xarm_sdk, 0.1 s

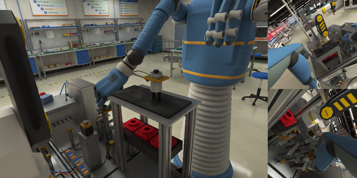R 913 -179 1098, 4 -46 -89, 100 8 1, 25, tips 26 41 197, 27 111 199, 11 72 101, -18 68 90. L 688 294 1449, 0 0 -100, -100 0 0, 154, tips 27 17 196, 37 -167 198, 7 -168 200, -22 -169 194. Camera 1330 513 1498, -63 -69 -35, -72 69 -6
right.set_servo_cartesian([913.4, -179.3, 1098.2, 179.6, 27.4, 94.3])
right.set_gripper_position(136)
right.move_thumb(26.3, 40.9, 197.0)
right.move_index(27.3, 111.2, 199.1)
right.move_middle(11.0, 71.6, 101.3)
right.move_ring(-18.4, 68.4, 90.0)
left.set_servo_cartesian([687.5, 293.6, 1449.2, 179.9, -0.1, -90.0])
left.set_gripper_position(850)
left.move_thumb(26.5, 17.3, 196.4)
left.move_index(37.1, -167.1, 198.5)
left.move_middle(7.1, -167.7, 199.6)
left.move_ring(-22.0, -168.6, 193.7)

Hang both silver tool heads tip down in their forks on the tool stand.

right.set_servo_cartesian([913.8, -179.7, 1085.6, 179.7, 27.2, 94.4])
right.set_gripper_position(53)
right.move_thumb(28.5, 60.7, 192.4)
right.move_index(29.9, 90.4, 194.2)
right.move_middle(11.1, 71.6, 101.1)
right.move_ring(-18.3, 68.4, 89.9)
left.set_servo_cartesian([687.7, 292.6, 1449.2, 179.9, -0.1, -90.0])
